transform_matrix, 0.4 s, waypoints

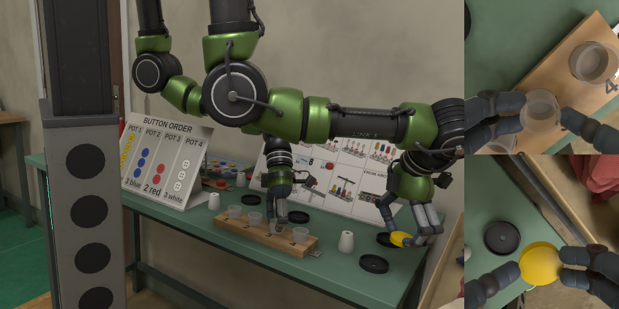R 402 -365 93, 0 -4 -100, -17 -98 4, 33, tips 0 -27 130, 12 23 130, -12 23 130. L 291 -119 27, 0 -2 -100, -42 -91 2, 28, tips 0 23 129, 12 -22 130, -12 -22 130. Base. Camera -186 -779 429, 45 85 -27, 89 -46 3
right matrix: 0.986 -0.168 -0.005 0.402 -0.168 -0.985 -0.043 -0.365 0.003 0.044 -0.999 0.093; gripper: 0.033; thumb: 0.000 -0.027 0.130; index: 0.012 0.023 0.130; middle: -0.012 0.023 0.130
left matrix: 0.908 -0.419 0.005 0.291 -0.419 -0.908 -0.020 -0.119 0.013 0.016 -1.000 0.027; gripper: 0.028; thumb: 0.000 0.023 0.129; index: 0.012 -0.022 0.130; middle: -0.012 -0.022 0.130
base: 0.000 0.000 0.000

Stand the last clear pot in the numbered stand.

right matrix: 0.986 -0.168 -0.005 0.402 -0.168 -0.985 -0.043 -0.365 0.002 0.043 -0.999 0.092; gripper: 0.018; thumb: 0.000 -0.023 0.128; index: 0.012 0.019 0.128; middle: -0.012 0.019 0.128
left matrix: 0.908 -0.419 0.005 0.291 -0.419 -0.908 -0.021 -0.119 0.014 0.017 -1.000 0.024; gripper: 0.013; thumb: 0.000 0.019 0.128; index: 0.012 -0.018 0.129; middle: -0.012 -0.017 0.128
